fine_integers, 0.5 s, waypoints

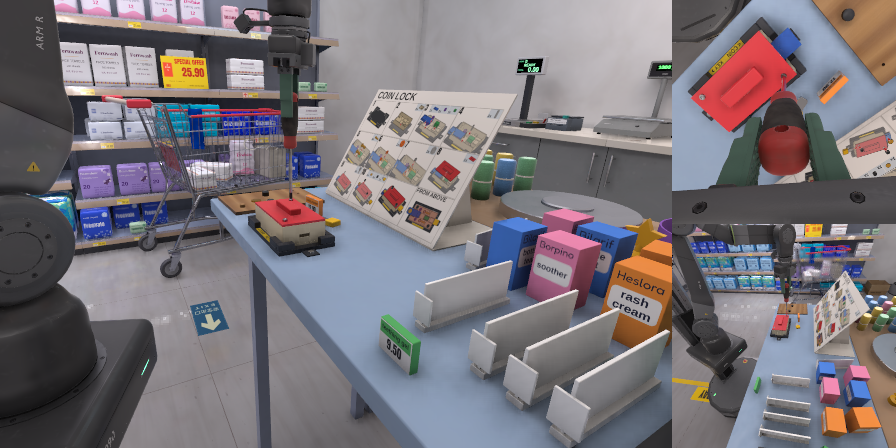R 393 315 225, -1 0 -100, 27 96 0, 31. Base. Camera 370 -440 266, 14 93 -33, 99 -14 3
39299,31487,22453,-4334,-31009,-21,3118,0,0,0

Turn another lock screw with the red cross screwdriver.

39305,31280,24160,-3121,-31130,13,0,12,-2,-1
